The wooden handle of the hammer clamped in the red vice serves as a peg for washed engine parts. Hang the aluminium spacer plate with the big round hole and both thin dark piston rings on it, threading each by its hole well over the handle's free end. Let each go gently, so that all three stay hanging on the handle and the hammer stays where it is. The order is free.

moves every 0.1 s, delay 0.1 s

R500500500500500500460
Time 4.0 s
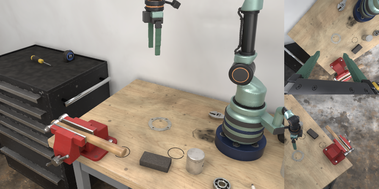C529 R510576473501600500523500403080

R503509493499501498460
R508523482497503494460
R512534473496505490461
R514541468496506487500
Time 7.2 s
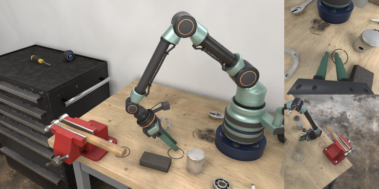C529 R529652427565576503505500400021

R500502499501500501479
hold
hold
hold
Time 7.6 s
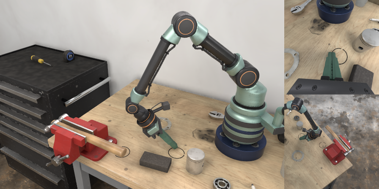C529 R529652426564576503504500400000

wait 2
R500501500
R500497500
R501491500
R501481500500500500500
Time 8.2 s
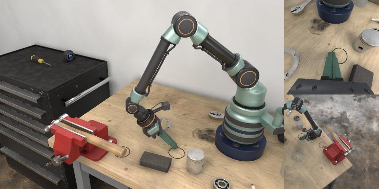C529 R529652426564577503504500400000

R501475500
R500482500
hold
hold
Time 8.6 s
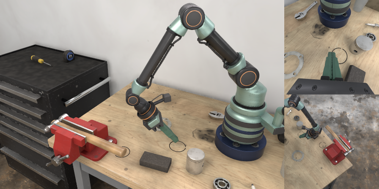C529 R529644426564577503504500400000

hold
R495489496504505511500
R490479490508510522500
R483478480508512530500
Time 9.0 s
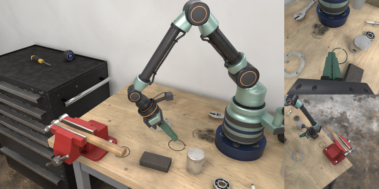C529 R528641425556583504500505400000

R477485470505513532500
R473489463501513533500
R471491459496514533500
R470491458492515532500
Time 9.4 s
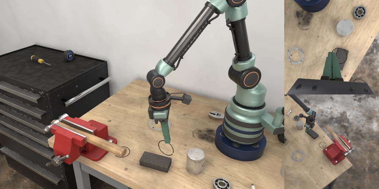C529 R518635412514599503478507403000

R469490458487516531500
R469490459484516528500
R470490461482516525500
R471492475484515518500
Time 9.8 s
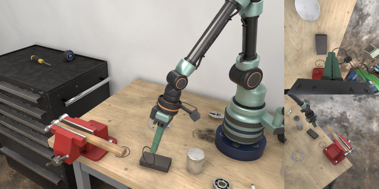C529 R503631394466593486458472414000

R474495489488512512500
R484498497494507506500
R494499500
hold
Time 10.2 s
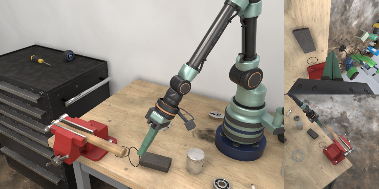C529 R496629392454587481453458423000

hold
hold
R494504505500501502500
R486507510500501504500
R481507512500502506500
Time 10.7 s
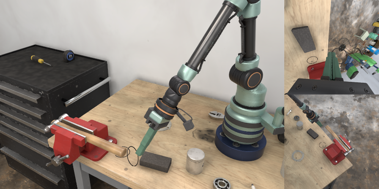C529 R494630393452586482453457423000

R478503513500502506500
R475501515500503506500
R472501516500503507500
R470501517500504508500
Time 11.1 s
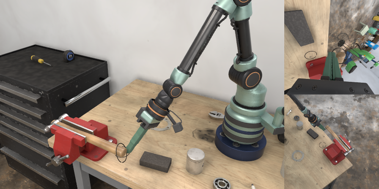C529 R483632399443581484455453424000

R468501519500504508500
R468501520500504508500
R470502519500504508500
R476504515500503506500
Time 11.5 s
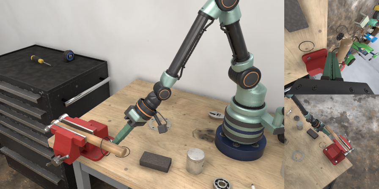C529 R472632406435575487456448427000

R483505511500502504500
R490504506
R496502503500501501500
hold
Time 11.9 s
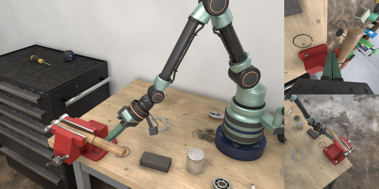C529 R466634410431571489456446428000

R501500501
R501500500500500500512
hold
hold
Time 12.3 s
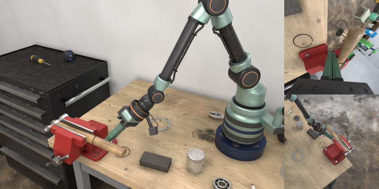C529 R466634410430571489456446428000

hold
hold
hold
hold
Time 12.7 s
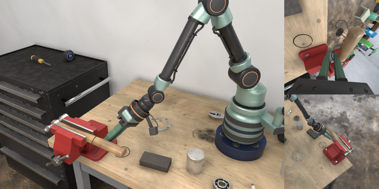C529 R466634410430571489456446428012

R508493501501499496500
R515487503504497492500
R517483504509491495500
R517485505515484500500
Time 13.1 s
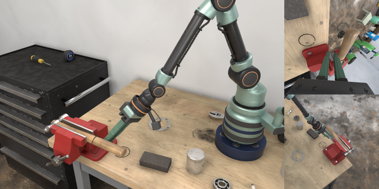C529 R471630411436576490457454422012

R516492508519478502500
R515503510522475502500
R511521509523474500500
R506536505522474498500
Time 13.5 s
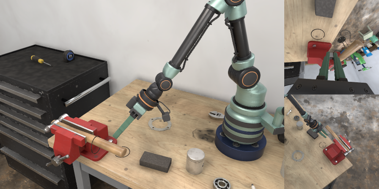C529 R476629413437578491484476404012

R503538503518478497500
R502531501513483498500
R500517501507490499500
R500506500
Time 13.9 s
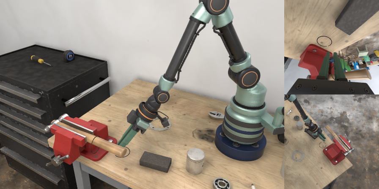C529 R478643414443582492512499401012

hold
R500500500500500500500
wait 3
R502511501500500500508
R504522502
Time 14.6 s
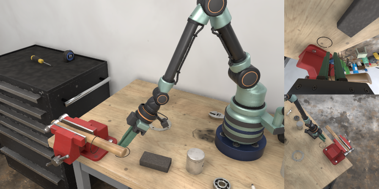C529 R478645414443582492513500401012

R504523502
R502517501
R500511501
R500507500
